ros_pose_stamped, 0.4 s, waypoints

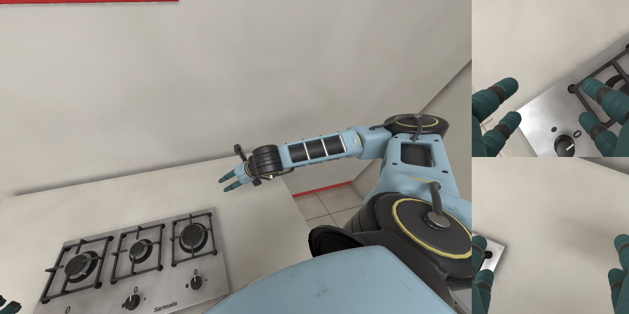R 419 -215 184, 50 8 -86, 14 -99 -1, 112, tips 19 -66 131, 19 66 131, -19 67 131, -19 -66 131. L 359 487 136, 38 32 -86, 64 -77 0, 58, tips 19 37 131, 19 -37 131, -19 -37 131, -19 37 131. Base. Camera 121 -38 670, 59 -33 -74, -48 -87 0
right_pose: {position: {x: 0.4192, y: -0.2149, z: 0.1838}, orientation: {x: -0.962, y: -0.064, z: -0.263, w: 0.022}}
right_gripper: {position: 0.1117}
right_thumb: {thumb_x: 0.0186, thumb_y: -0.0659, thumb_z: 0.1311}
right_index: {index_x: 0.0186, index_y: 0.0663, index_z: 0.1311}
right_middle: {middle_x: -0.0186, middle_y: 0.0665, middle_z: 0.1309}
right_ring: {ring_x: -0.0186, ring_y: -0.0659, ring_z: 0.1312}
left_pose: {position: {x: 0.3594, y: 0.4874, z: 0.1356}, orientation: {x: -0.908, y: -0.330, z: -0.244, w: 0.090}}
left_gripper: {position: 0.0577}
left_thumb: {thumb_x: 0.0186, thumb_y: 0.0368, thumb_z: 0.1313}
left_index: {index_x: 0.0186, index_y: -0.0371, index_z: 0.1312}
left_middle: {middle_x: -0.0186, middle_y: -0.0370, middle_z: 0.1310}
left_ring: {ring_x: -0.0186, ring_y: 0.0369, ring_z: 0.1310}
base: {forward: 0.0000, left: 0.0000, turn_left: 0.000}

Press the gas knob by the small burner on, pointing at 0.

right_pose: {position: {x: 0.4199, y: -0.2695, z: 0.1858}, orientation: {x: -0.966, y: 0.000, z: -0.260, w: -0.001}}
right_thumb: {thumb_x: 0.0186, thumb_y: -0.0656, thumb_z: 0.1309}
right_index: {index_x: 0.0186, index_y: 0.0657, index_z: 0.1313}
right_middle: {middle_x: -0.0186, middle_y: 0.0663, middle_z: 0.1303}
left_pose: {position: {x: 0.3596, y: 0.4876, z: 0.1355}, orientation: {x: -0.908, y: -0.330, z: -0.243, w: 0.090}}
left_gripper: {position: 0.0578}
left_thumb: {thumb_x: 0.0186, thumb_y: 0.0369, thumb_z: 0.1315}
left_index: {index_x: 0.0186, index_y: -0.0374, index_z: 0.1313}
left_middle: {middle_x: -0.0186, middle_y: -0.0377, middle_z: 0.1310}
left_ring: {ring_x: -0.0186, ring_y: 0.0370, ring_z: 0.1309}
base: {forward: 0.0000, left: 0.0001, turn_left: 0.000}
